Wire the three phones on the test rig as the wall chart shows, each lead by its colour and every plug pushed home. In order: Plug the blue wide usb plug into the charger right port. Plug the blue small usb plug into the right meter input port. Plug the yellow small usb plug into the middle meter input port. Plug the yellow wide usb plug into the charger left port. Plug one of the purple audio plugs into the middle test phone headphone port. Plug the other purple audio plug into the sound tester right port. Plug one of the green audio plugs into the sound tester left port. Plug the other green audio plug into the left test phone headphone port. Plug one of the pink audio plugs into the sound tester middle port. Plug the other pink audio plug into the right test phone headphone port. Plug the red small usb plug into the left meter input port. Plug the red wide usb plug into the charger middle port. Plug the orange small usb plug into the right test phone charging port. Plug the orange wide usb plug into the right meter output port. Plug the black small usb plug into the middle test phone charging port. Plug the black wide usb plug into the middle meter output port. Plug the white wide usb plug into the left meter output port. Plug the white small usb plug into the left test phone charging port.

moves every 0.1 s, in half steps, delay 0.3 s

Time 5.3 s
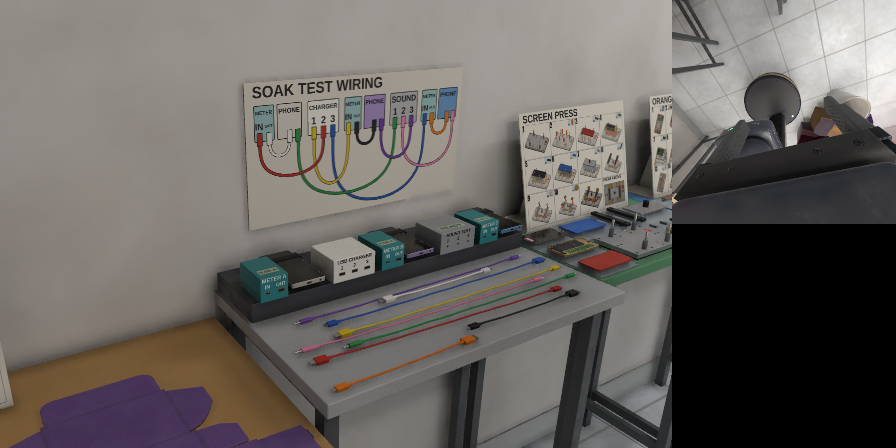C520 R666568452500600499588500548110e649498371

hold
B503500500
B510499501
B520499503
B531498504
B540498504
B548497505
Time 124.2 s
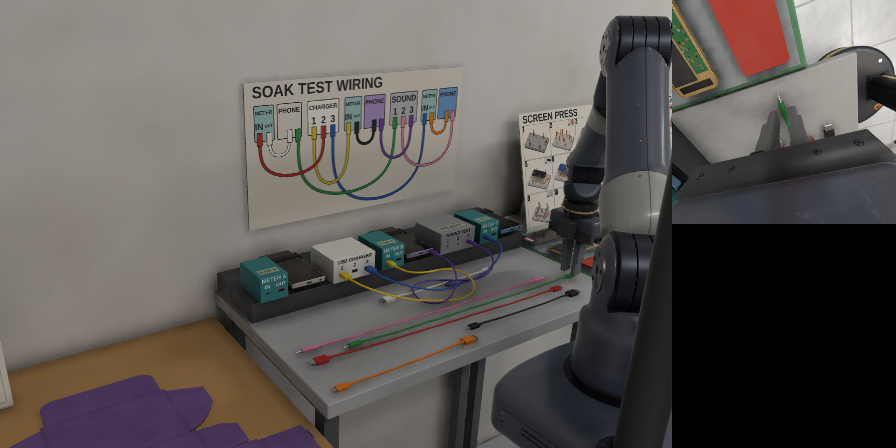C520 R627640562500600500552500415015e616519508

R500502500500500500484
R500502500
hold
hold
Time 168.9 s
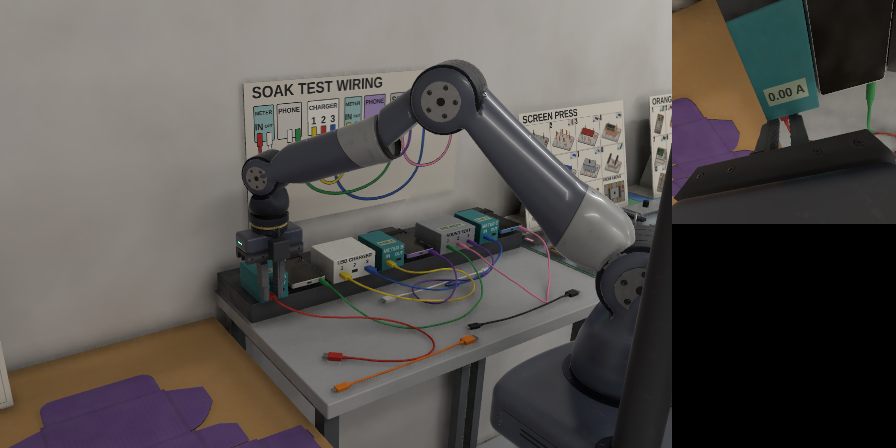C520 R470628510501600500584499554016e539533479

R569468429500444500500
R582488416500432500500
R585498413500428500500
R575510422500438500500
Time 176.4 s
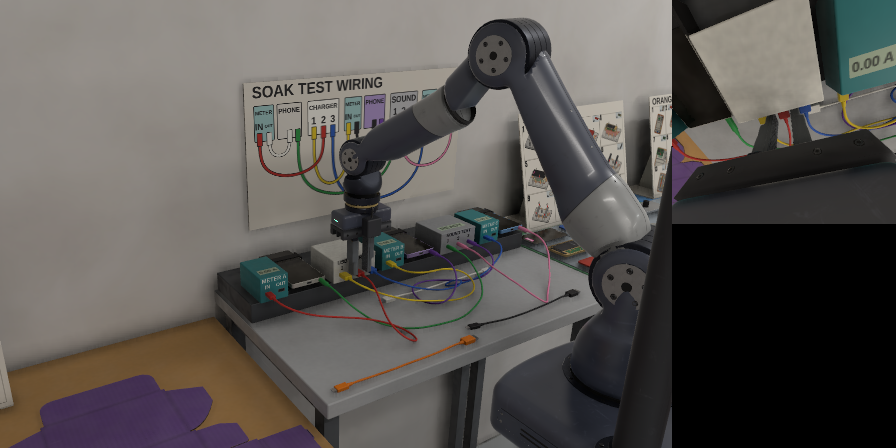C520 R511626534500600500584500554025e562518489

R485494385500432500500
R485496385500430500500
R486496381498428499500
R485496383497430501500
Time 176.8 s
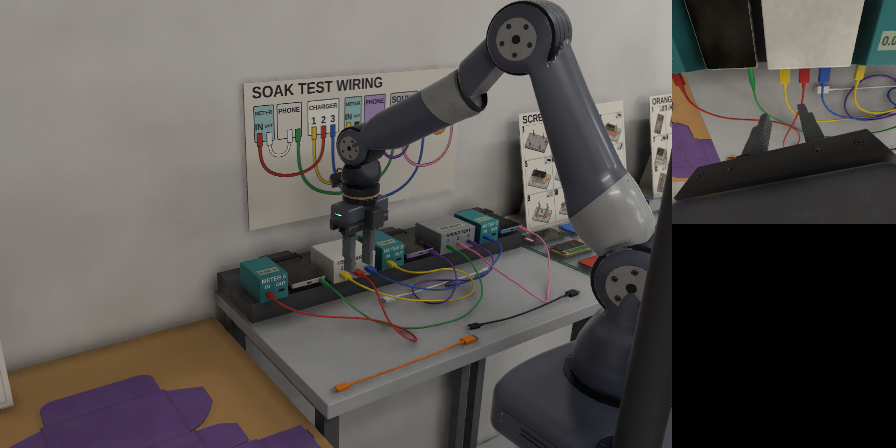C520 R509619518500600501563499578040e565512478

R485496385497430501500
R483498382500430500500
R484500387500432500500
R485504391498434499500
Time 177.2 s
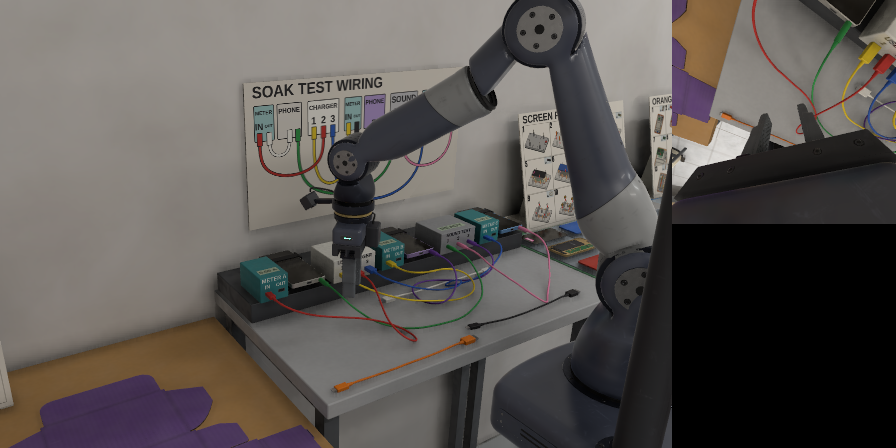C520 R505618493500600500514500599040e566508467

R488520413498448499500
R491536440497464501500
R498536470497482501500
R501528490
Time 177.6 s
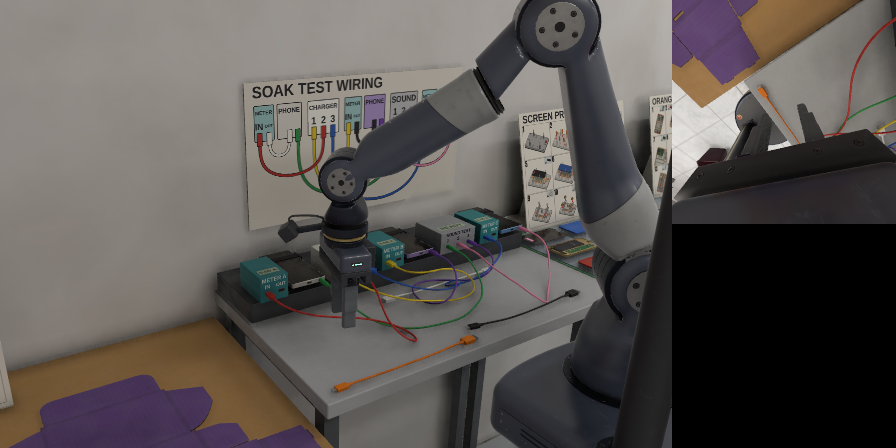C520 R501618468501600501463499593040e566507457

R502516501
R501508503500500500500
hold
R500498500
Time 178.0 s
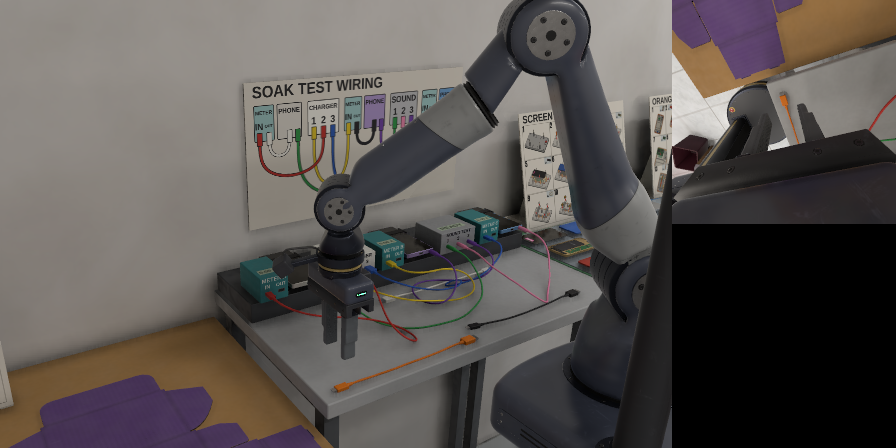C520 R500626459500600500447500585040e561509454

hold
hold
R504506501500500500479
R506518502
R508534503500498500500
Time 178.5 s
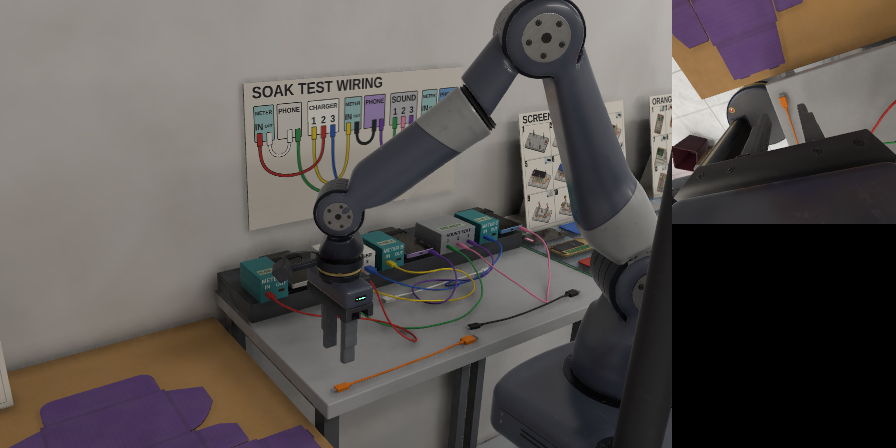C520 R500627460500600500447500585040e560510454

R509546503
R509548503
R508542503
R504534501499498502500
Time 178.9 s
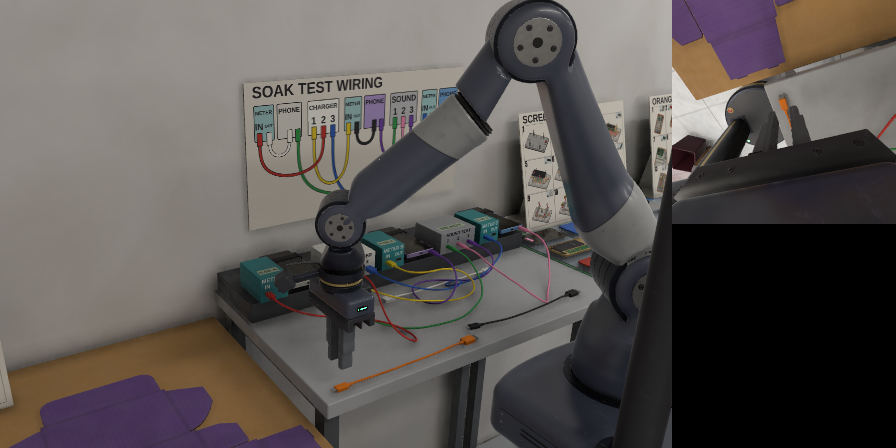C520 R500632460501600500446500584019e558511454

R504528501
R502516501
R503506499
R503502499
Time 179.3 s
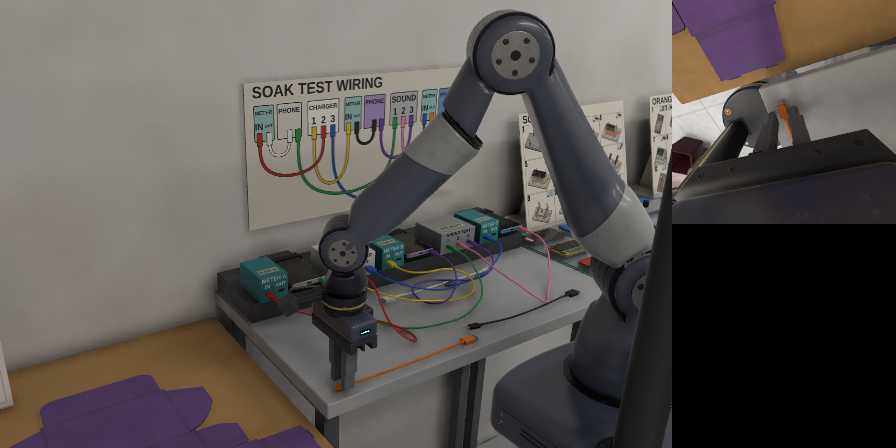C520 R501641460500600500446500584019e552515455

R502504501500500500481
hold
hold
hold
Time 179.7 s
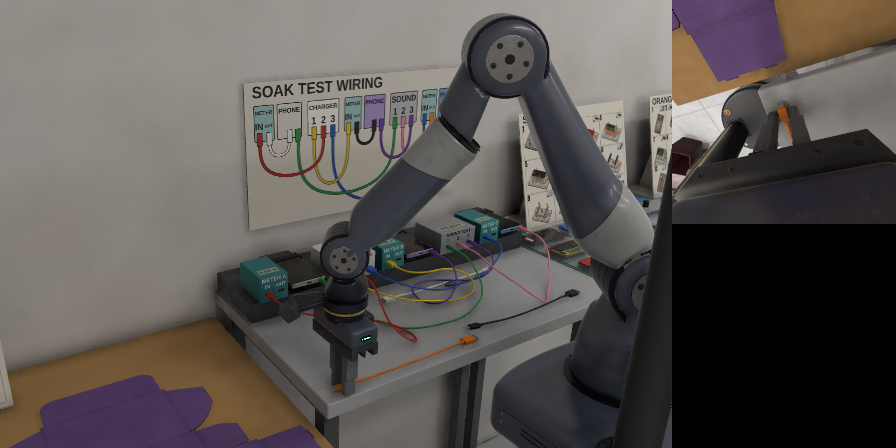C520 R501643460500600500445500584019e550516455

hold
hold
R509492505500508500500
R519480513500516500500
R535458527500528500500
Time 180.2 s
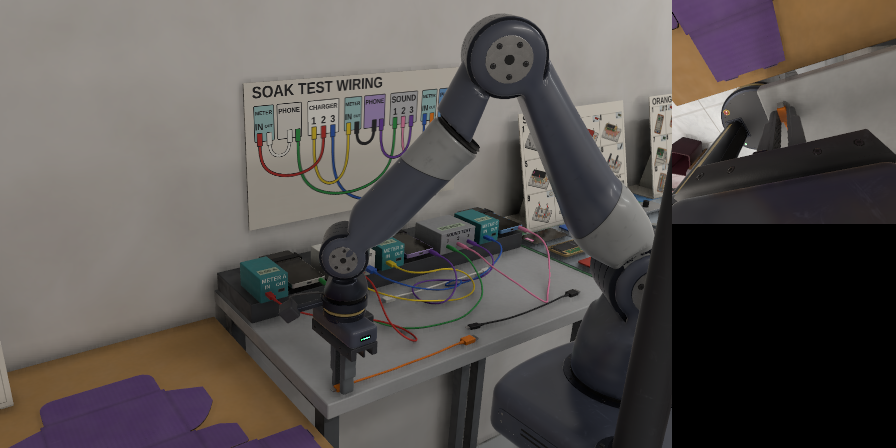C520 R501643460500600500445500584011e550516455

R549442536500540500500
R557428543500550500500
R560424546500554500500
R562424549500554500500
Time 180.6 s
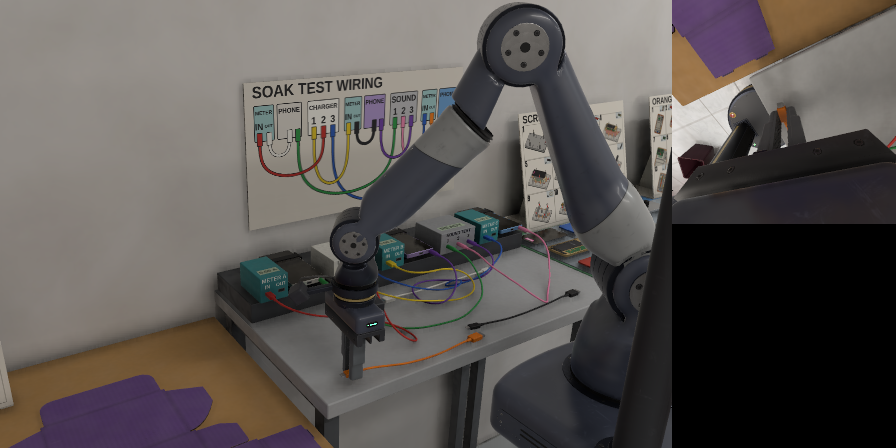C520 R507637464500600500460500592011e555513457

R563422549501554498500
R563422549501554498500
R563426549501554498500
R568430553501554498500
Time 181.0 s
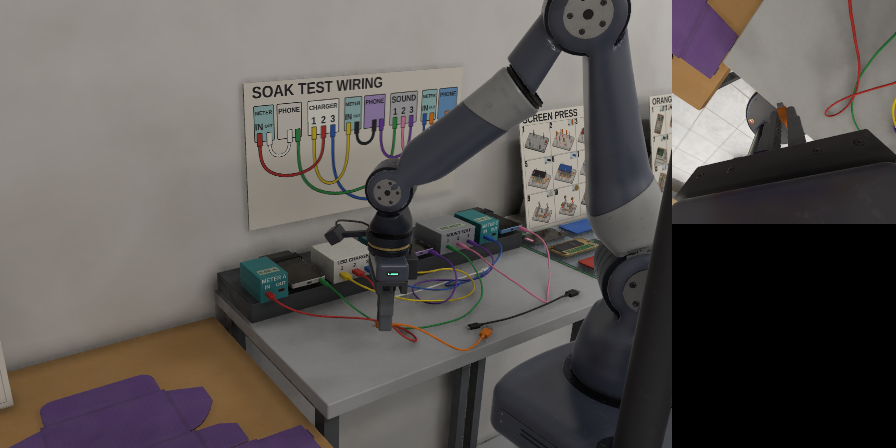C520 R520620474499600500499500600011e575503458

R572438556501554498500
R574450561500554500500
R579462565500552500500
R583472567501550498500
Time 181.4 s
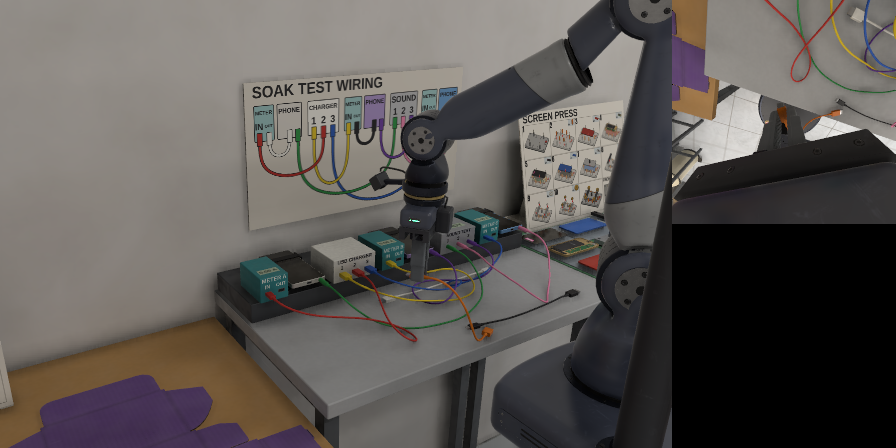C520 R534605485500600500540500592011e595498455

R586478570501550498500
R588480570501552498500
R586480570501550498500
R586480570501550498500
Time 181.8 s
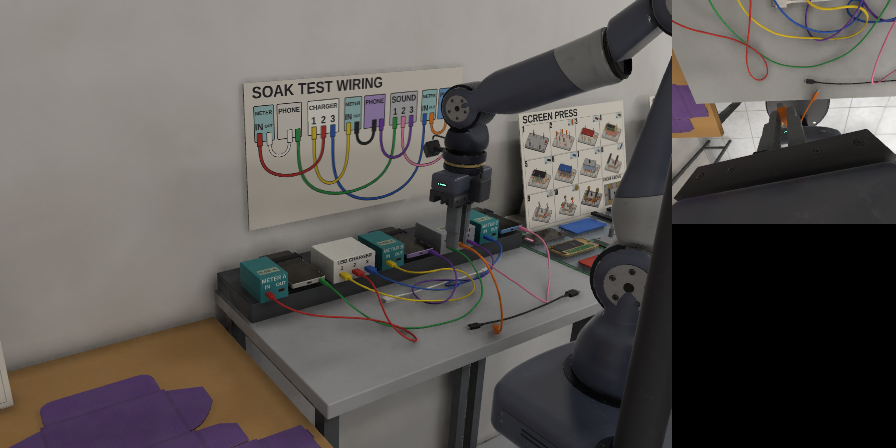C520 R552597499499600500572501569011e606498450

R584482569501550498500
R586482570501548496500
R588480570501550496500
R586480570501550498500
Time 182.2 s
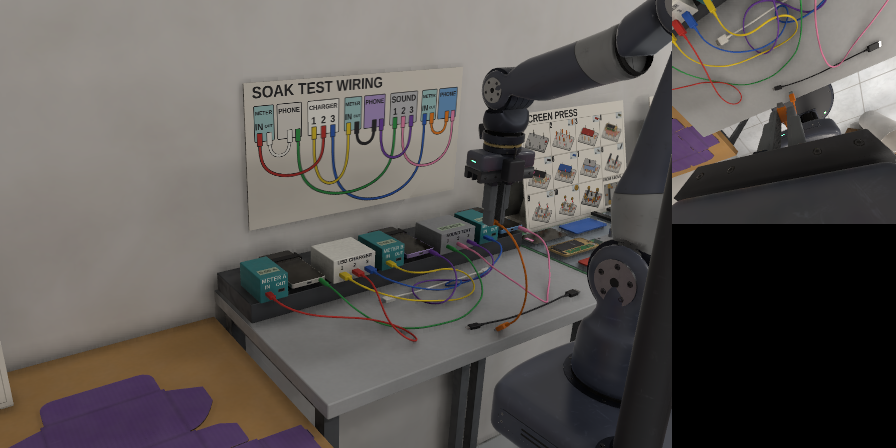C520 R570593513499600499593501537011e607498447

R585482572501548498500
R573490578501538498500
R560498589501528498500
R540510598
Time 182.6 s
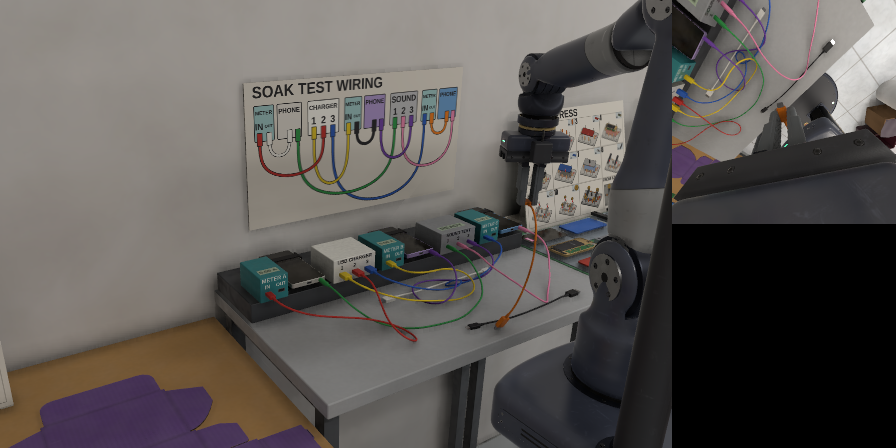C520 R589588528499600500600501500011e605498451

R520520602500496500500
R512530601500486500500
R514540596503480499500
R514552589503474499500
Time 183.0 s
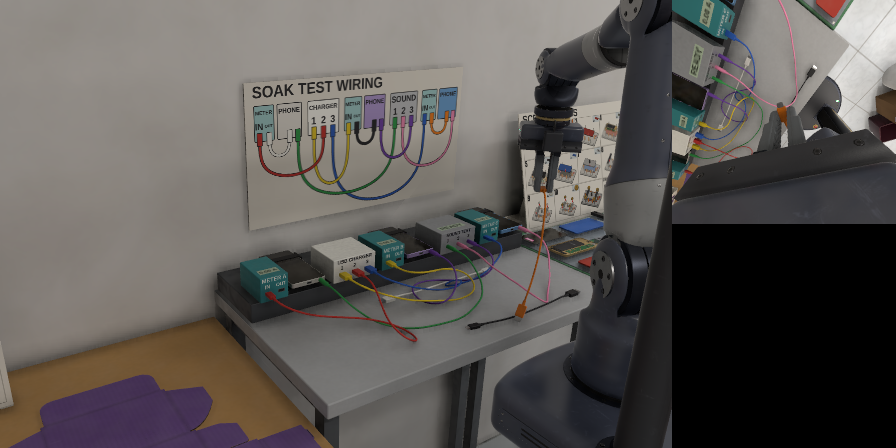C520 R600589547500600499599500484011e604499466

R514560581502470501500
R514568575502466501500
R514570570503462499500
R511566559501464498500
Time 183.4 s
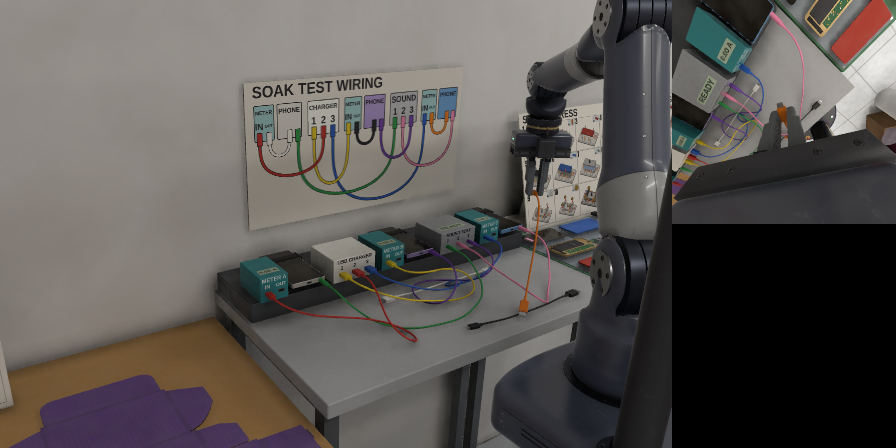C520 R603598567500600499600500500011e604505487

R509562548500468500500
R508554537502470501500
R507550530502472501500
R506548525502474501500
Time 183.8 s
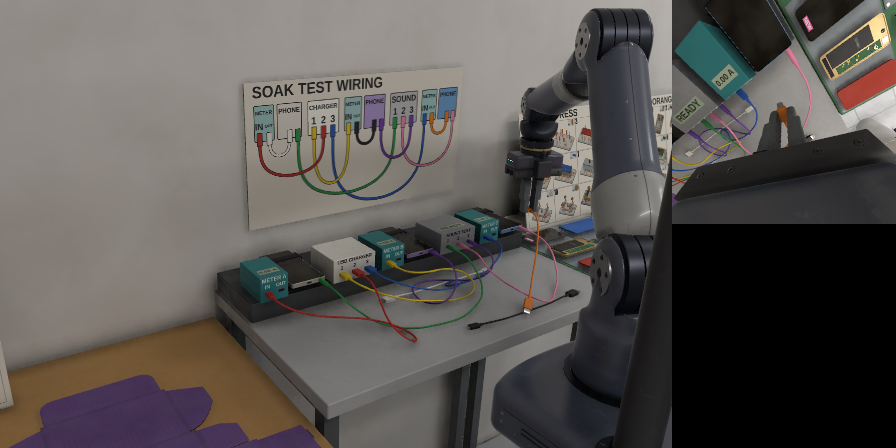C520 R606613581500600499597500525011e605515504

R505546521500476500500
R505538516501478498500
R502526511503484499500
R500514506502492501500
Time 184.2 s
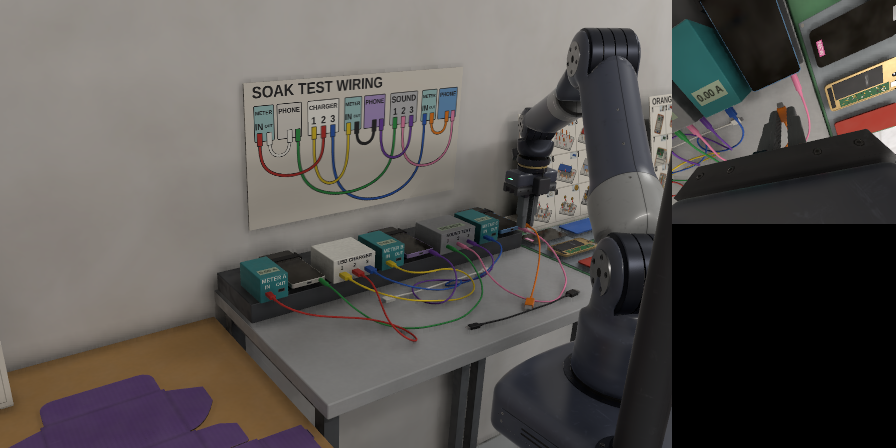C520 R608624587500600499589501545011e606523514

R501504503500496500500
hold
R501498498
hold
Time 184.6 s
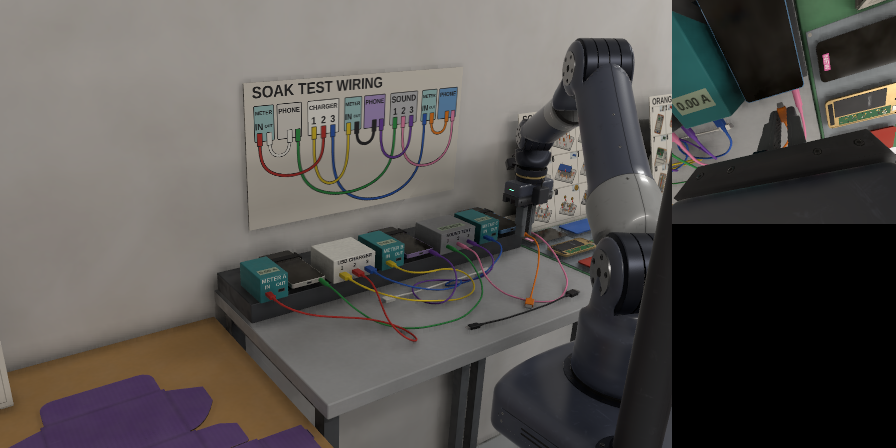C520 R608629590500600500584500554011e606527518

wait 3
R499500497
hold
R499498497
hold
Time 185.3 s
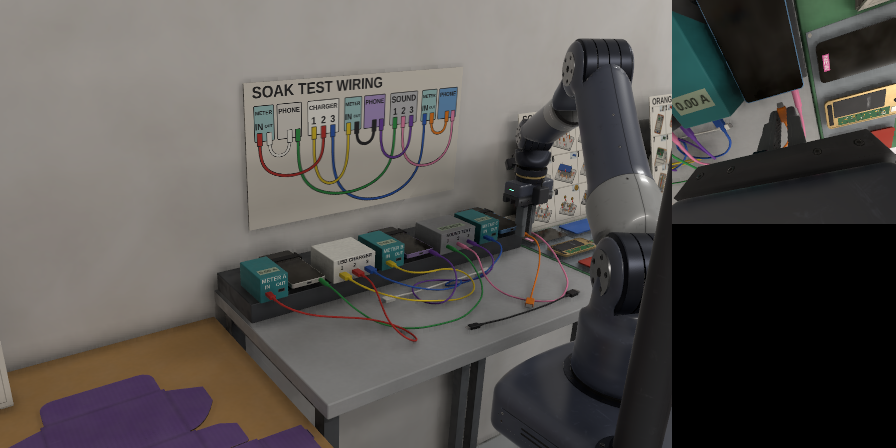C520 R608629590500600500584500554011e606527518

hold
R496498505
R492498510
R489498513
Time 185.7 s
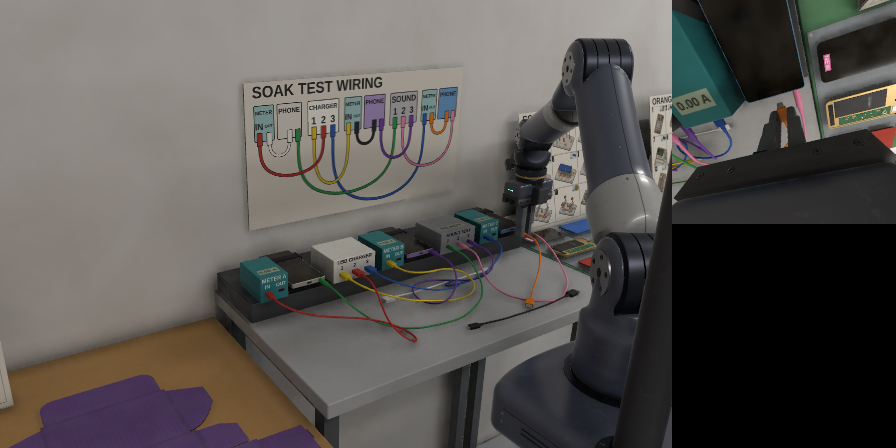C520 R608629590500600500584500554011e606527518

R488498515
R491500514
R491500514
R492500512
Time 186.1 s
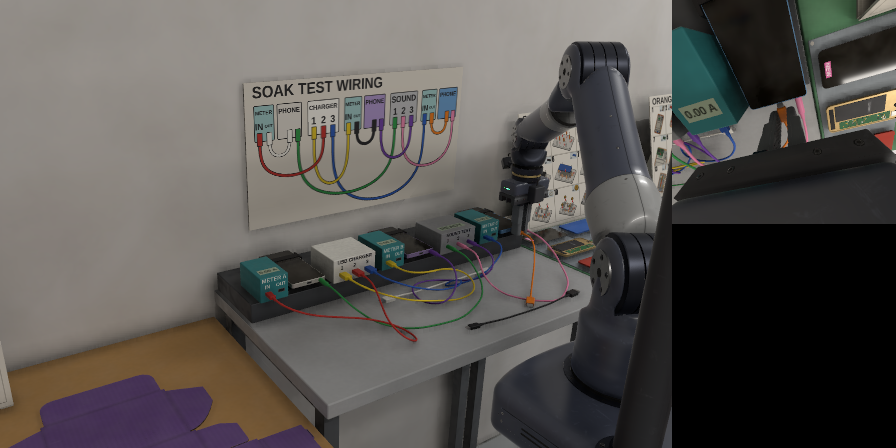C520 R606629592500600499584500554011e605529519

hold
R497500503
R499500502
R501500498
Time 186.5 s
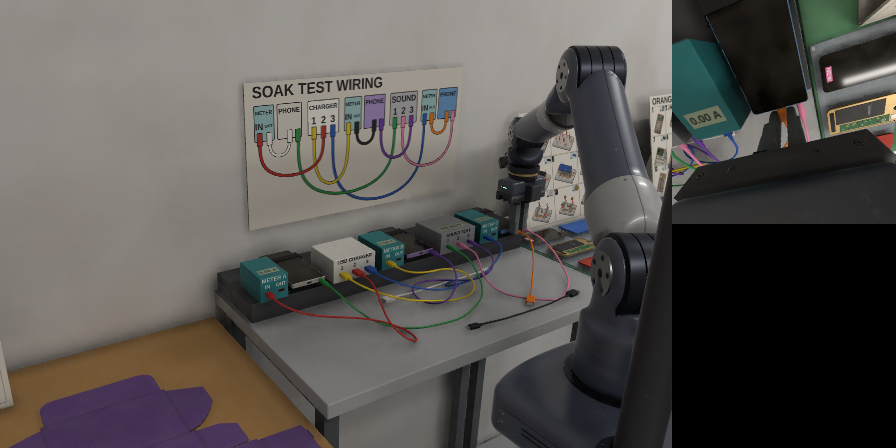C520 R605629594501600498584500554011e604530521

R501500496
hold
R501500496
hold
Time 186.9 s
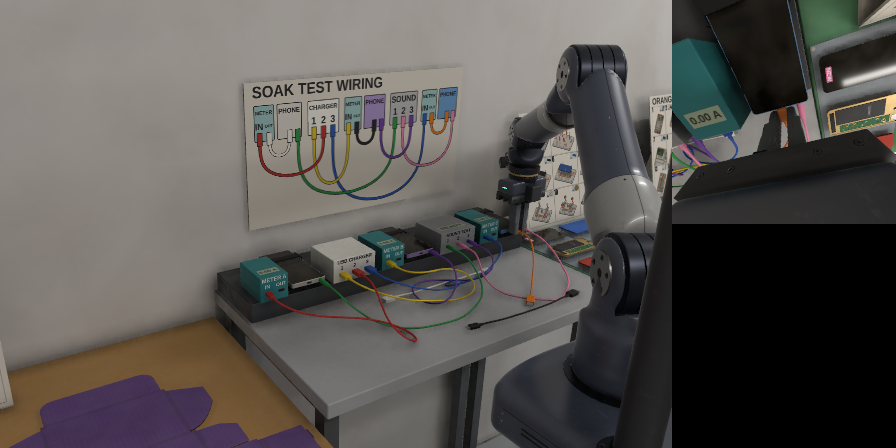C520 R605629594500600500584500554011e605530520

hold
R501500496500500500515
R501500496500500500505
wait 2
R501490498
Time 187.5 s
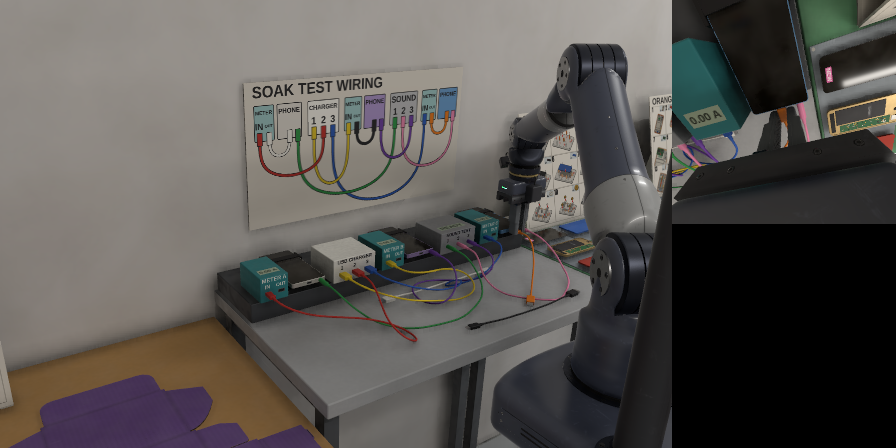C520 R605629593500600500584500554015e605530520

R501480496
R502464488500492500524
R503448472500478500500
R500450456500462500500
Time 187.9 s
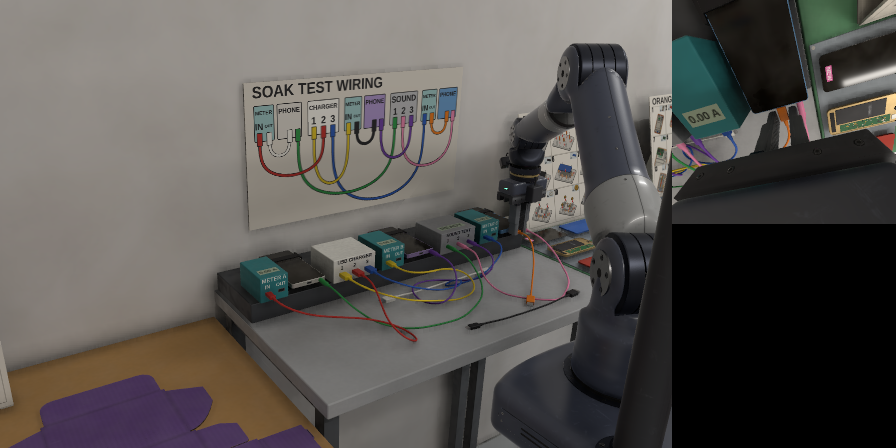C520 R606629593500600500584500554016e605529520

R497472442500444500500
R495492435500434500500
R494496430500430500500
R494496430500430500500
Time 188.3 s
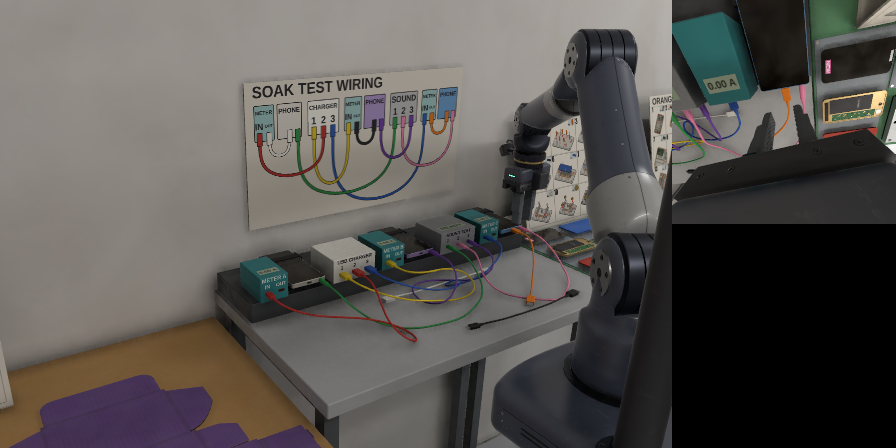C520 R606620588500600500574500567034e605522513

R494498432500430500500
R494498432500430500500
R494498432500430500500
R496498433500432500500
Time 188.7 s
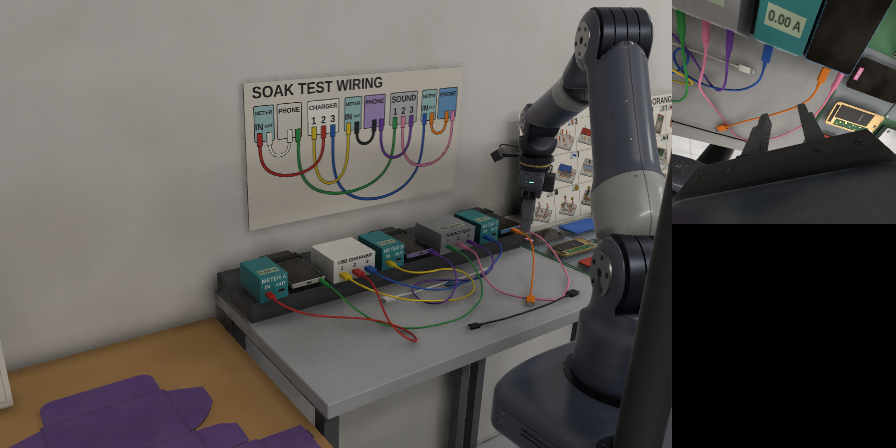C520 R604618573500600500531500595040e604514503

R496498433498430499500
R494496432500430500500
R494496432500430500500
R496500433500432500500
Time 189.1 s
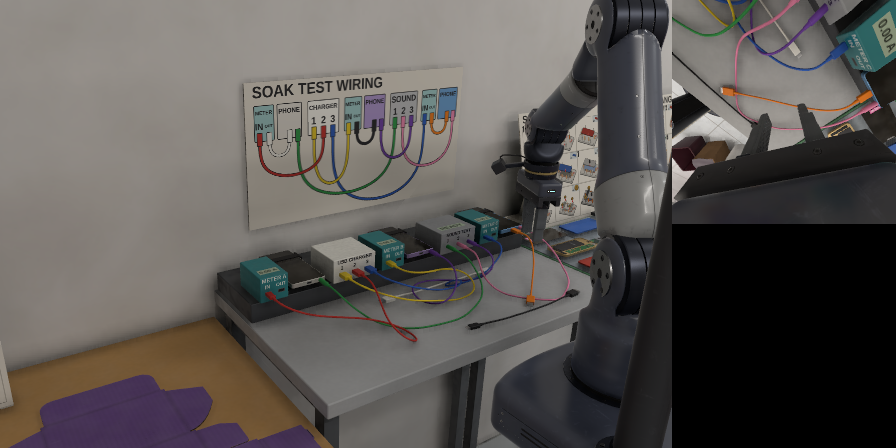C520 R603618559500600500478500598040e604508492

R496504433500430500500
R494514439500434500500
R495530447500446500500
R498538463500462500500
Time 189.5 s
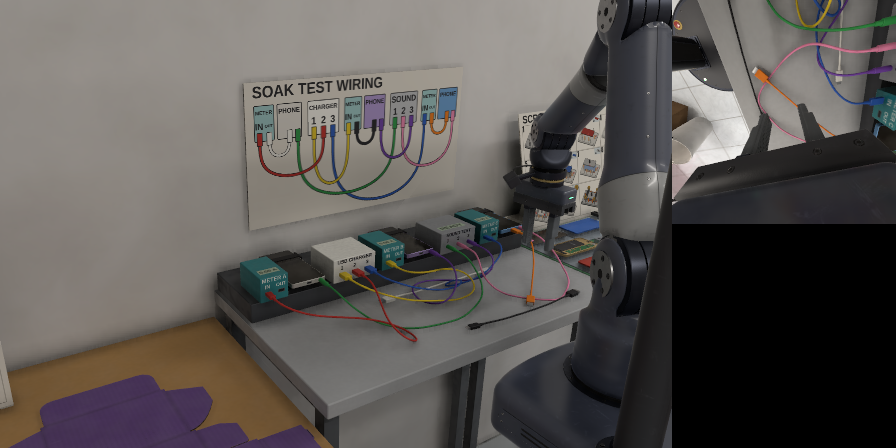C520 R601618544500600500432500574040e604503482

R500532483500482500500
R499522496
R500510500
hold
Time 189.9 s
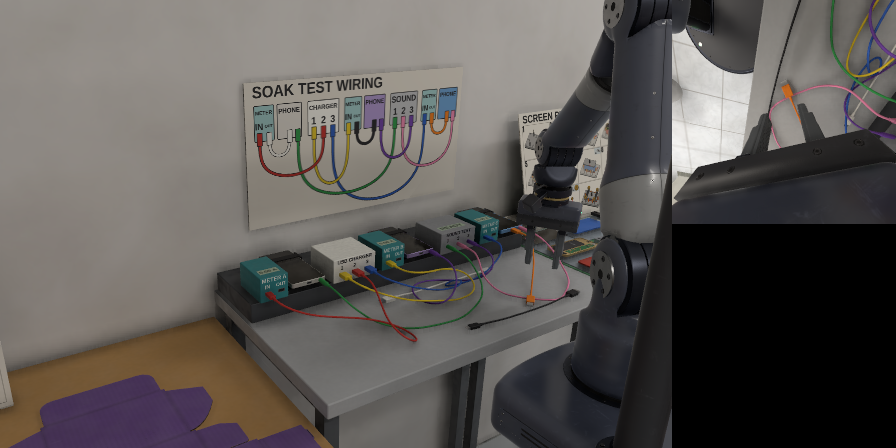C520 R600624533499600500408499540040e603502478

hold
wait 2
R500500500
hold
hold
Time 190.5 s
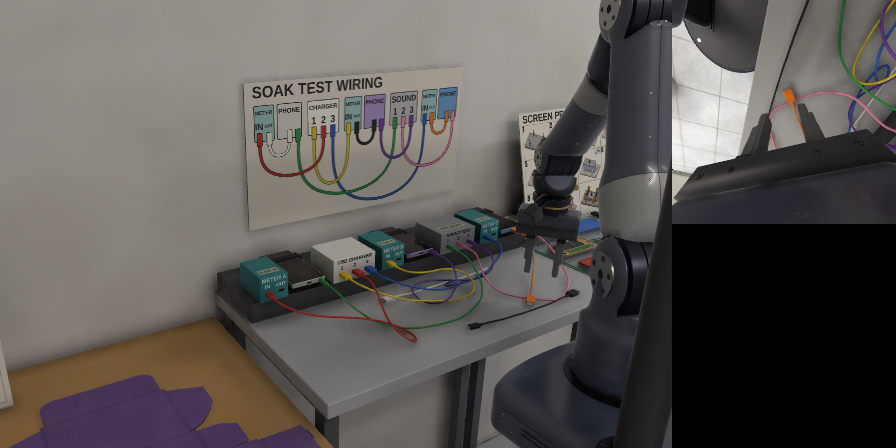C520 R600627532499600500408499538040e603503480

R497508501500498500482
R495520502500494500500
R490536503500490500500
R486548504501490498500
R489548502501492498500
R494542500
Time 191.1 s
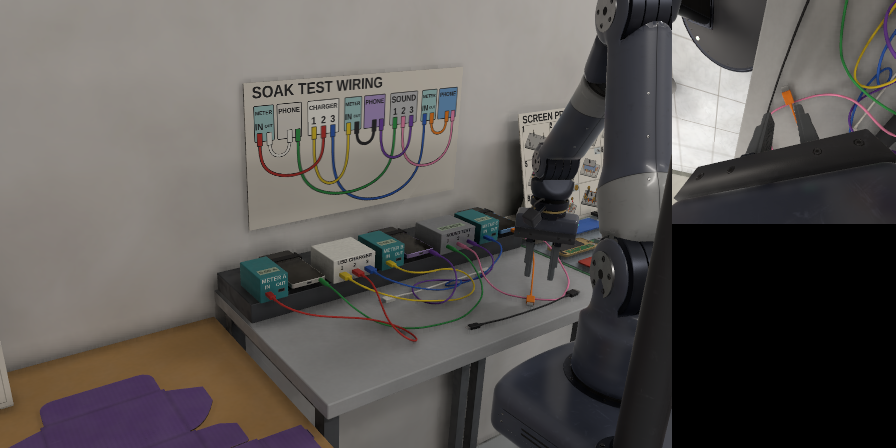C520 R599630533499600500406500535027e603503482

R498532499
R500522500500500500478
R500510500
hold
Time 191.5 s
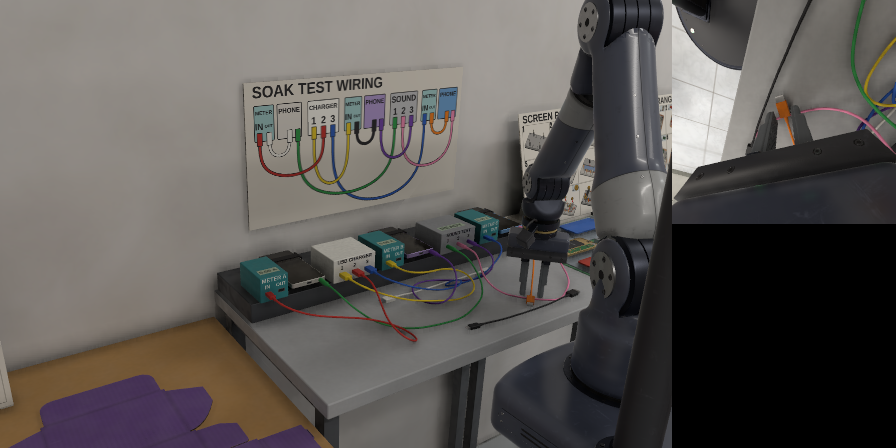C520 R597640533500600500405500531022e601508492

hold
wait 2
R499490502499504502507
R499474508499512502500
R499448516500526500500
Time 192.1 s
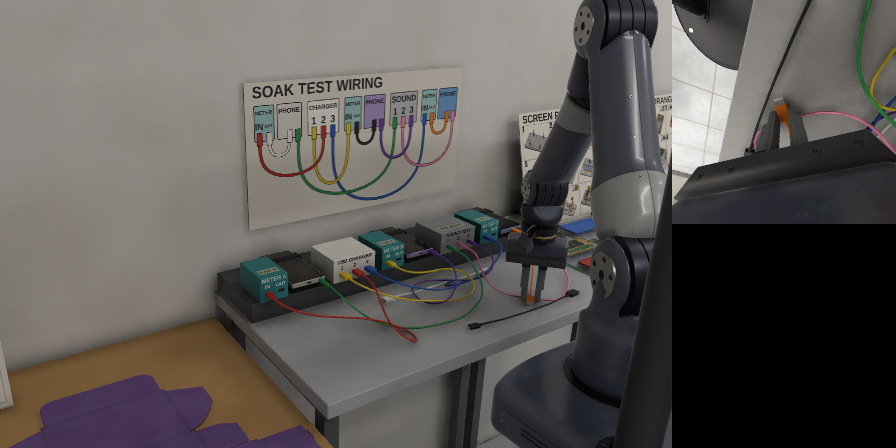C520 R597642534501600500405501531015e600509495

R498428525500538500507
R500430532500552500500
R506442538500566500500
R512462540500570500500
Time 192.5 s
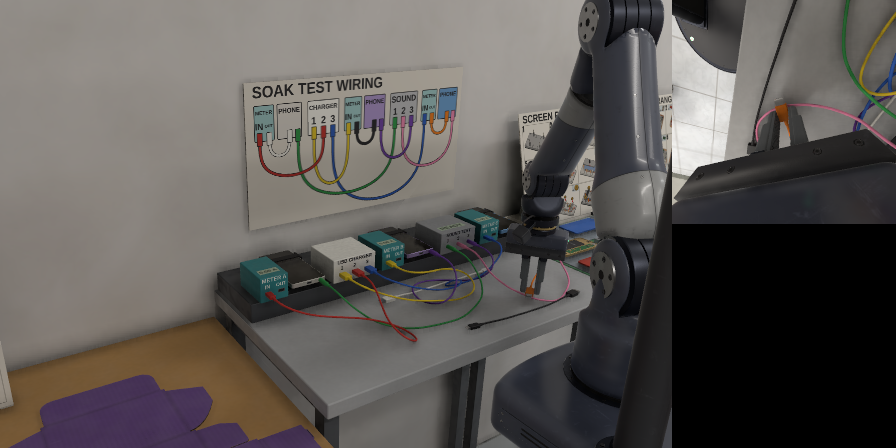C520 R597636536500600500409500541015e601507490

R514476541500570500500
R514488541500570500500
R511494542500570500500
R508494545500570500500
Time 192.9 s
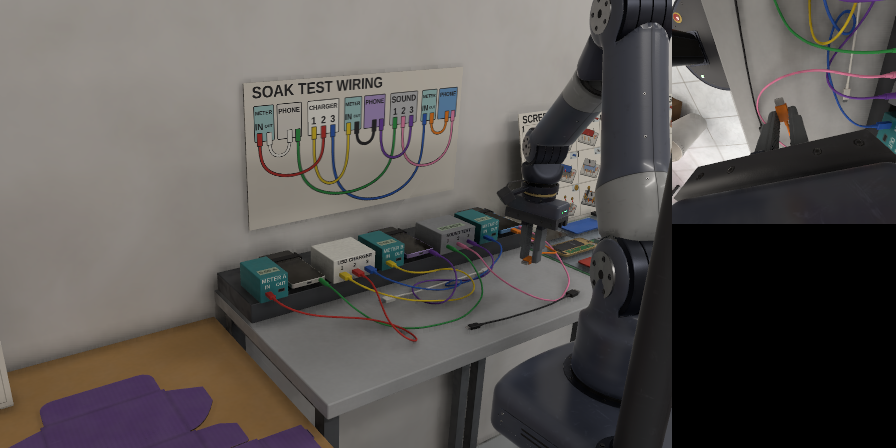C520 R598623543500600500436500577015e602504485

R505492546500572500500
R500490549500572500500
R495490551500570500500
R492488554500570500500
